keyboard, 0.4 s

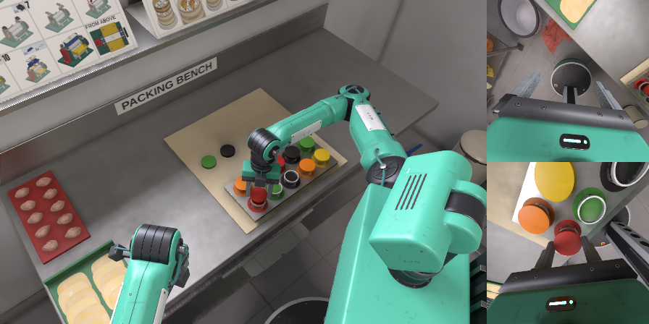R 77 998 635, -1 99 -14, 100 0 -9, 54. L -134 822 277, 0 100 0, 35 0 94, 110. Base. Camera 1083, 2 80 60, 100 -3 0

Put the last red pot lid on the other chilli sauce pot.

R> f3 x10
